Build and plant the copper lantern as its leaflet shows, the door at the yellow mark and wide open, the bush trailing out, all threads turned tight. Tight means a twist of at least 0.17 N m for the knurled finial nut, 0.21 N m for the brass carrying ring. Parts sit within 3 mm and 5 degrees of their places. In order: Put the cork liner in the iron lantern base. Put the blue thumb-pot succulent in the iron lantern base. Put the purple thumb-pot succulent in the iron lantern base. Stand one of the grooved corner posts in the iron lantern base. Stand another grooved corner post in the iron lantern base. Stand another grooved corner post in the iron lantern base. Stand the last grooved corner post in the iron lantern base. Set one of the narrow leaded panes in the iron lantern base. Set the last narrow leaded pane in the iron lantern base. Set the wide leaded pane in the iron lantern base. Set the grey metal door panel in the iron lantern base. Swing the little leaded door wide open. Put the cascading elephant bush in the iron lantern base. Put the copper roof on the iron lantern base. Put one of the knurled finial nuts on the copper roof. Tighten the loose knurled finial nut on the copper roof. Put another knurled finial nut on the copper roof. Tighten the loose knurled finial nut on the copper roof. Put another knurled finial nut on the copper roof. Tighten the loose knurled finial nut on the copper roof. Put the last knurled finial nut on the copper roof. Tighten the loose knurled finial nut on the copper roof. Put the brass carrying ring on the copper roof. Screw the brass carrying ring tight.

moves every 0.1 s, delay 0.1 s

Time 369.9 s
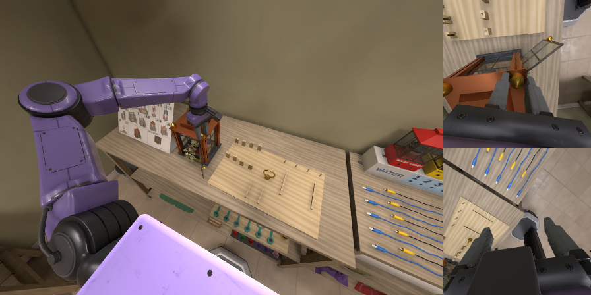C550 R652576271500600500533500406094e588509218 L477618366500600500439500421030e409549319 E526550

L500498500500429500500e498506501
L500499500500429500500
L500500500500429500500
L500499500500428500500
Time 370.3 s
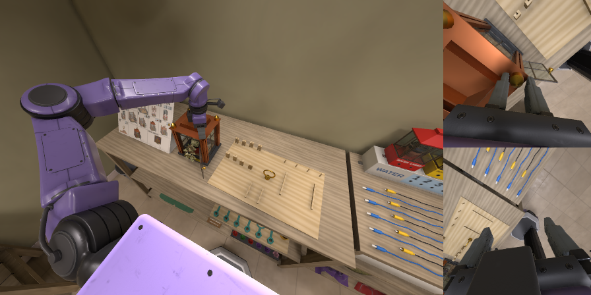C550 R652576271500600500533500406094e588509218 L477618366500600500522500403030e409551319 E526550

L500500500500428500500
L500500500500428500500
L500500500500428500500
L500500500500428500500
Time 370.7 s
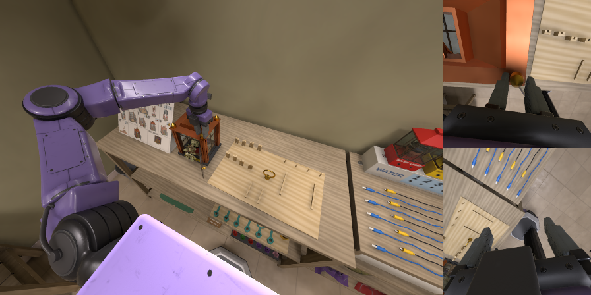C550 R652576271500600500533500406094e588509218 L477618366500600500590500456030e408552320 E526550

L500500499500428500500
L500499500500429500500
L500499500500429500500
L500500500500429500500
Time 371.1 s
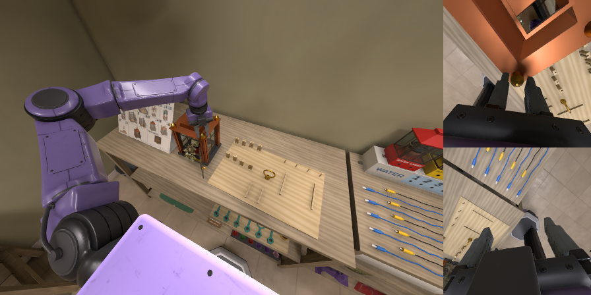C550 R652576271500600500533500406094e588509218 L477618366500600500591500542030e408553320 E526550

L500500500500428500500
L499500500500428500500
L499502500500428500500
L500504500500428500500
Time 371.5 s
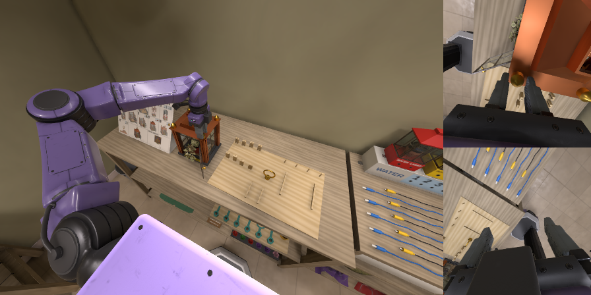C550 R652576271500600500533500406094e588509218 L477618366500600500525500597030e408554320 E526550

L500506500500428500500
L500506500499433500500
L500504500500453500500
L500502500
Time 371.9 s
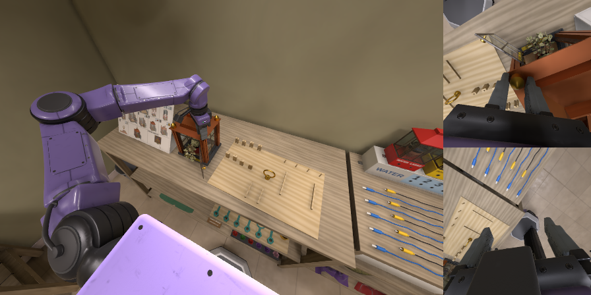C550 R652576271500600500533500406094e588509218 L477620366500600500444500583030e407556320 E526550

L500501500500493500500
hold
hold
L500500500500525500470
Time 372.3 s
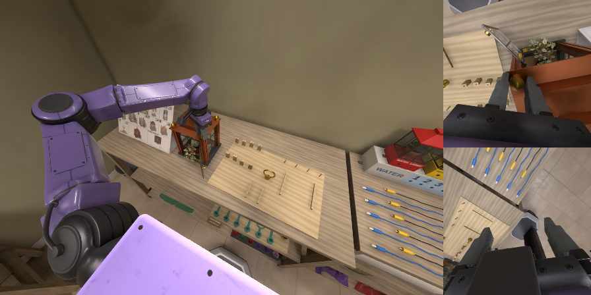C550 R652576271500600500533500406094e588509218 L477620366500600500434500575030e407556321 E526550

L500500500500550500500
L500499500500567500500
L500499500500571500500
L500499500500572500500
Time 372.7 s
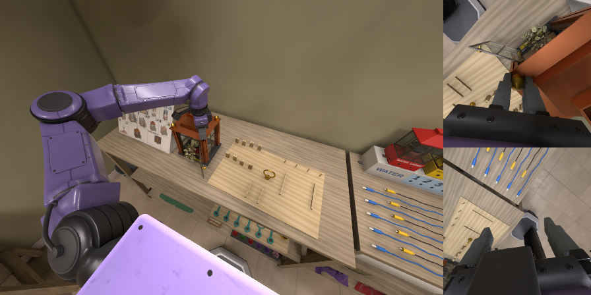C550 R652576271500600500533500406094e588509218 L477620366500600500486500599023e408556321 E526550

L500499500500572500500e500499500
L500499500500572500500
L500499500500571500500
L500499500500571500500
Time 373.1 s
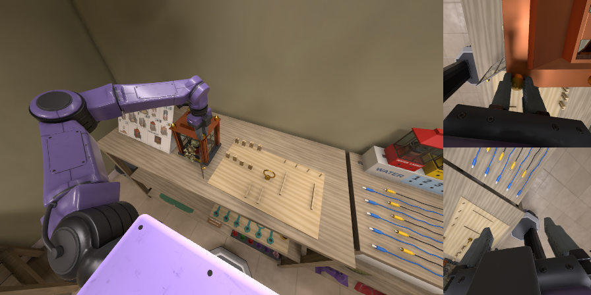C550 R652576271500600500533500406094e588509218 L477620366500600500568500573023e408555320 E526550

L500499500500569500500
L500499500500556500500
L500499500500540500500
L500499500500528500500
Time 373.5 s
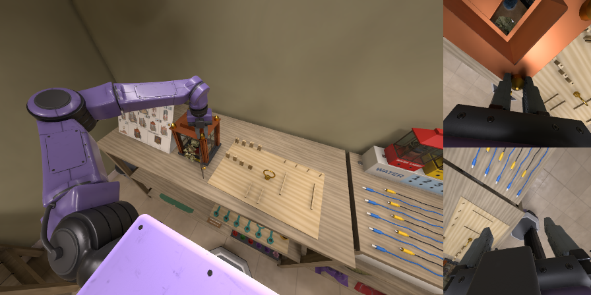C550 R652577271500600500533500406094e588509218 L477620366500600500600500505023e408554320 E526550

L500499500500524500500
L500499500500524500500
L500499500500527500500
L500499500500540500500
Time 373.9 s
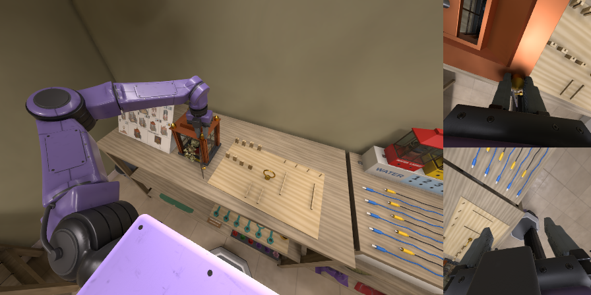C550 R652576271500600500533500406094e588509218 L477620366500600500596500473023e408553320 E526550

L500499500500555500500
L500499500500567500500
L500499500500571500500
L500499500500572500500
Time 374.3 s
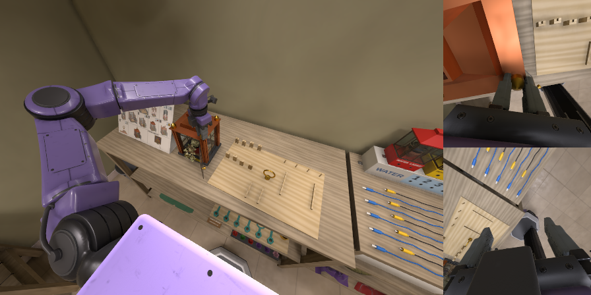C550 R652576271500600500533500406094e588509218 L477620366500600500558500419023e409552320 E526550

L500499500500571500500
L500499500500571500500
L500499500500569500500
L500499500500556500500
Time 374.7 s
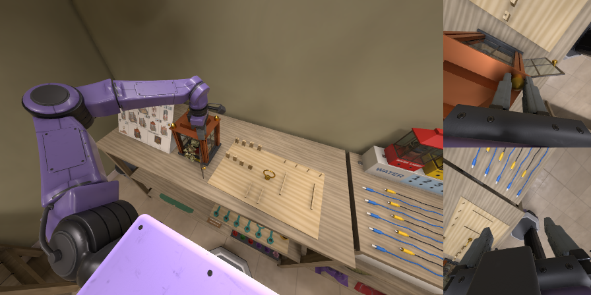C550 R652576271500600500533500406094e588509218 L477620366500600500475500403023e409551320 E526550

L500499500500540500500
L500499500500528500500
L500499500500524500500
L500499500500524500500
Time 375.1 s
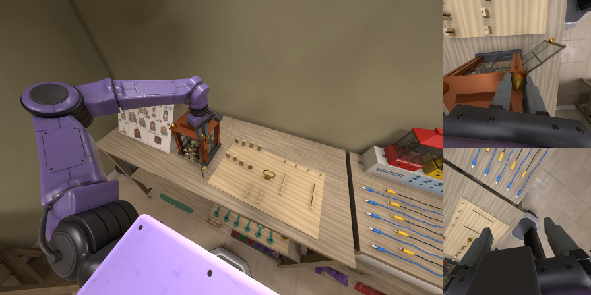C550 R652576271500600500533500406094e588509218 L477620366500600500431500428023e409550319 E526550

L500499500500527500500
L500499500500540500500
L500499500500555500500
L500499500500567500500
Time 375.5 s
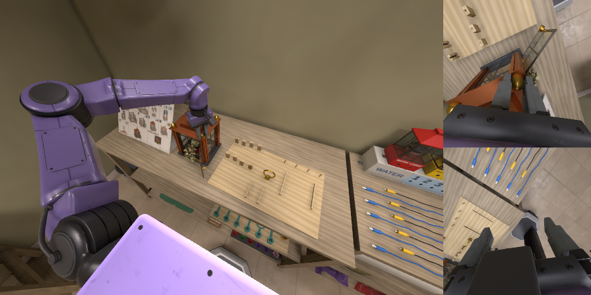C550 R652576271500600500533500406094e588509218 L477620366500600500408500461023e410549319 E526550

L500499500500567500500
L500499500500547500500
L500499500500523500500
hold
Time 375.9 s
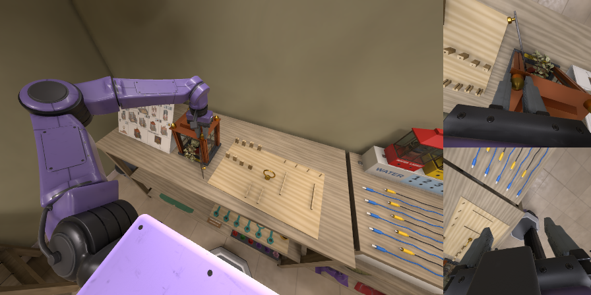C550 R652576271500600500533500406094e588509218 L477620366500600500405500530023e410548319 E526550

hold
hold
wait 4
L500497499500476500510
L500496499500452500507
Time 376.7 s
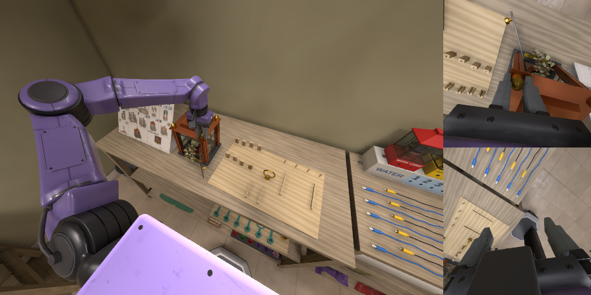C550 R652576271500600500533500406094e588509218 L477620366500600500405500531023e410548319 E526550

L500496499500434500500
L500498499500430500500e498505501
L500497500500430500500
L500496500500430500500
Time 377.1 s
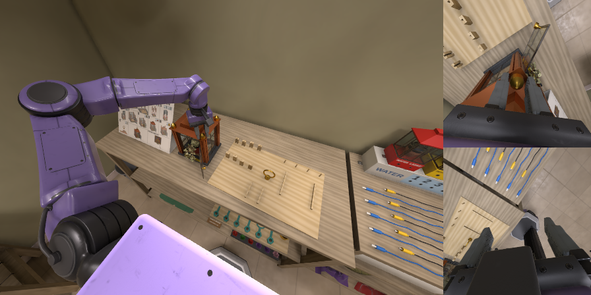C550 R652577271500600500533500406094e588509218 L477619366500600500410500455030e409549319 E526550

L500496500500430500500
L500497500500429500500
L500498499500429500500
L500499499500429500500
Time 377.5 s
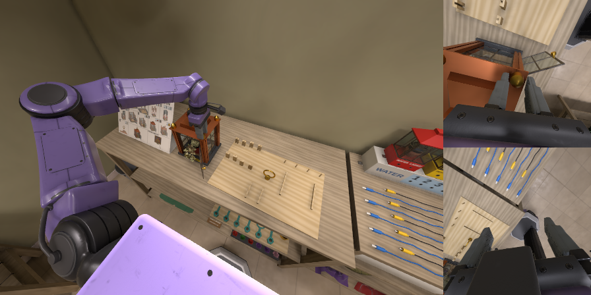C550 R652577271500600500533500406094e588509218 L477618366500600500476500403030e409550319 E526550

L500499500500430500500
L500500500500430500500
L500500500500429500500
L500501500500429500500
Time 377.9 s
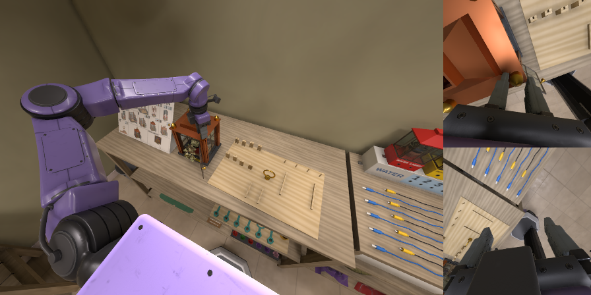C550 R652577271500600500533500406094e588509218 L477618366500600500559500419030e409551319 E526550

L500502500500429500500
L500503500500430500500
L500505500500430500500
L500507500500434500500
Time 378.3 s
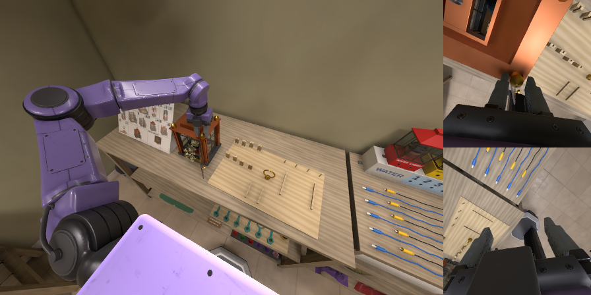C550 R652577271500600500533500406094e588509218 L477619366500600500600500493030e408552320 E526550

L499506500500453500500
hold
L500500500
hold
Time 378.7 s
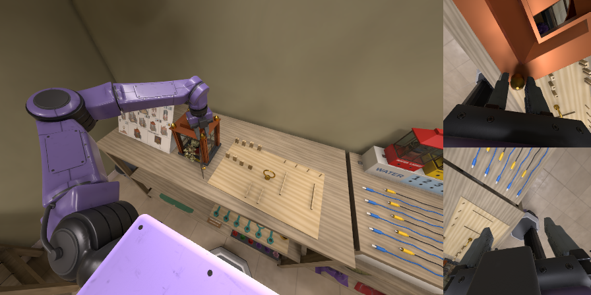C550 R652577271500600500533500406094e588509218 L477620366500600500590500544030e408554320 E526550

hold
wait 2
L500501500
hold
hold
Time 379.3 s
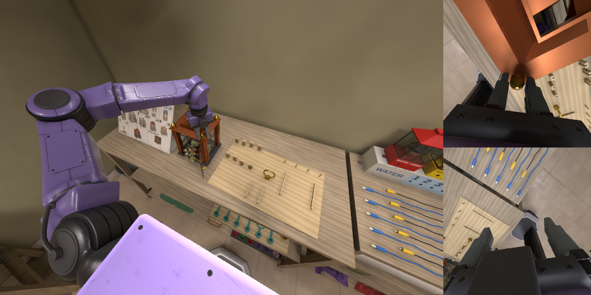C550 R652577271500600500533500406094e588509218 L477620366500600500590500544030e408553320 E526550

hold
L500500500500522500470
L500500500500545500500e500501500
L500500500500561500500
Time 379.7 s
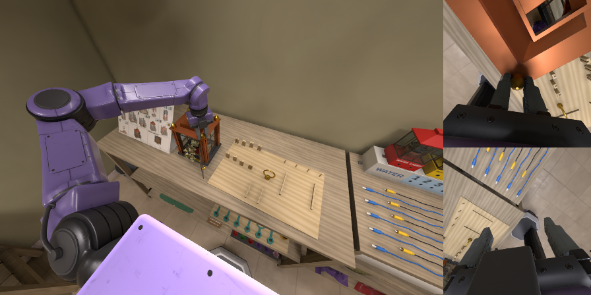C550 R652577271500600500533500406094e588509218 L477621366500600500595500531024e408553320 E526550

L500499500500565500500
L500499500500565500500
L500499500500566500500
L501499500500566500500
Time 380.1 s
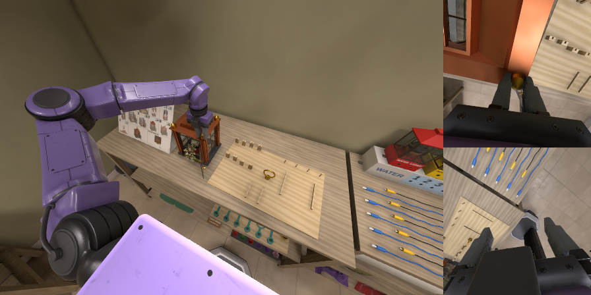C550 R652576271500600500533500406094e588509218 L477620366500600500589500454024e408553320 E526550

L501499500501566500500
L501499500501565500500
L501499500501565500500
L501499500500566500500
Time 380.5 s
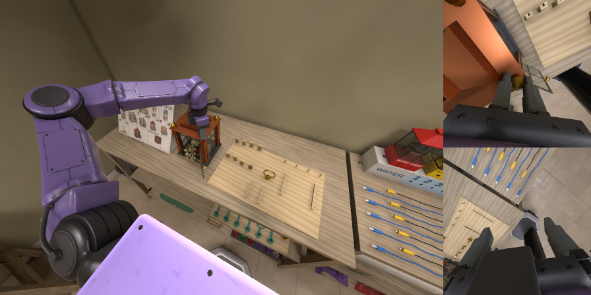C550 R652576271501600500533500406094e588509218 L477620366500600500528500404024e409551320 E526550

L501499500500565500500
L501499499500557500500
L501499499500547500500
L501499499500536500500
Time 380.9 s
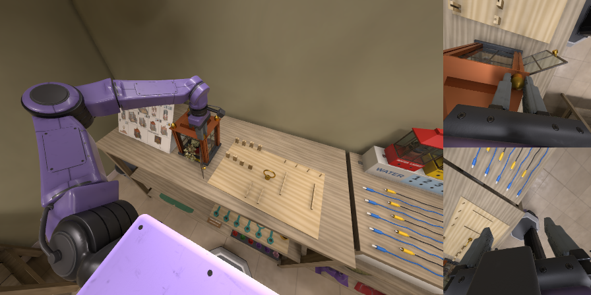C550 R652576271501600500533500406094e588509218 L477620366500600500454500411024e409550319 E526550

L501499499500527500500
L501499499500516500500
hold
hold
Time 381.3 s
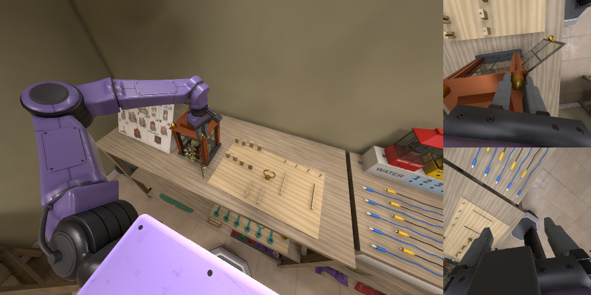C550 R652576271501600500533500406094e588509218 L477620366500600500429500429024e410550319 E526550

hold
L501499499500511500500
L501499499500521500500
L501499499500529500500
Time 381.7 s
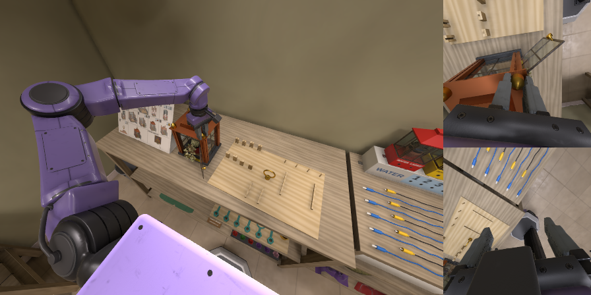C550 R652576271501600500533500406094e588509218 L477620366500600500424500435024e410550319 E526550

L501499499500528500500
L501499499500520500500
hold
hold
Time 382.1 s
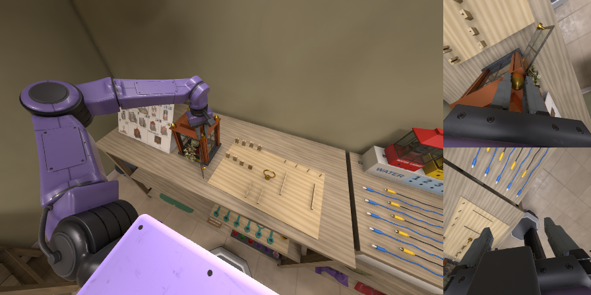C550 R652576271500600500533500406094e588509218 L477620366500600500408500460024e410549319 E526550

hold
L501499499500511500500
L501499499500521500500
L501499499500529500500
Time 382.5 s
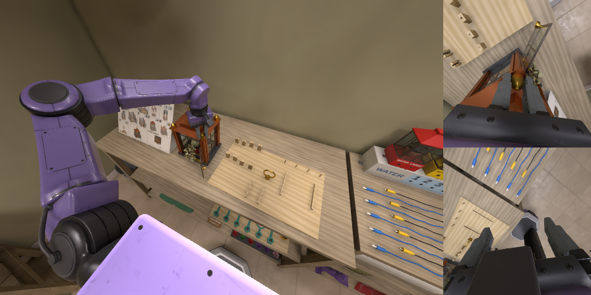C550 R652576271500600500533500406094e588509218 L477620366500600500405500468024e410549319 E526550

L500499499500528500500
L500499499500520500500
hold
hold
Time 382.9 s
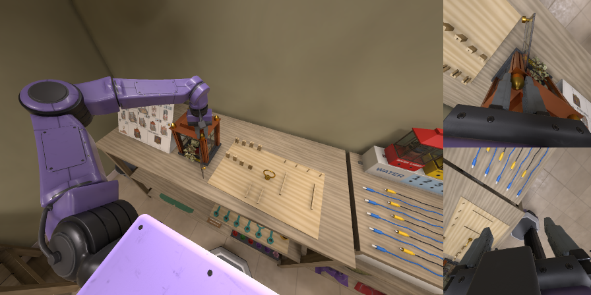C550 R652576271500600500533500406094e588509218 L477620366500600500400500497024e410549319 E526550

hold
L500499499500501500521
hold
hold
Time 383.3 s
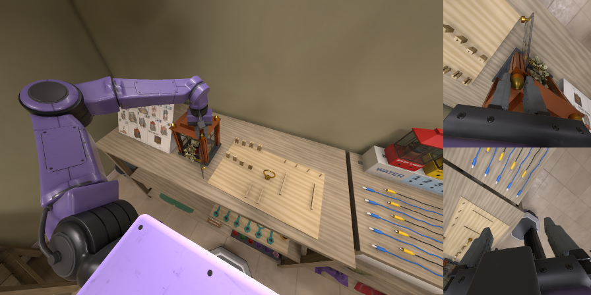C550 R652576271500600500533500406094e588509218 L477620366500600500400500498041e410549319 E526550

hold
L500499500
L500493500
L500486500
L500480499
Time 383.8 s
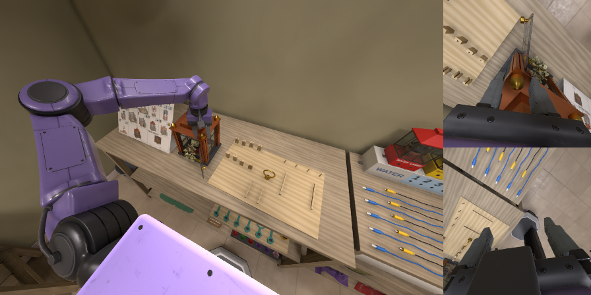C550 R652576271500600500533500406094e588509218 L477620366500600500400500499045e410548319 E526550

L501479499
L508480496
L517481493500499500500
L533481487500495500500
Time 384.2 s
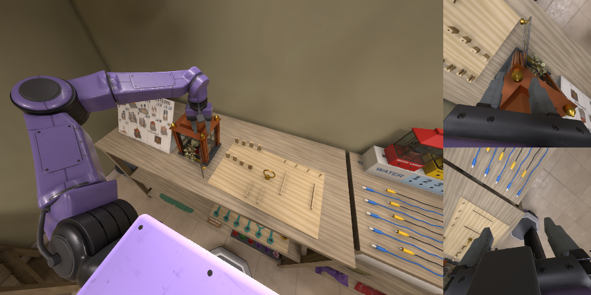C550 R652576271500600500533500406094e588509218 L478612366500600500400500498045e410546318 E526550

L547482482500490500500
L559490477500484500500
L565502476500480500500
L567517477500476499500
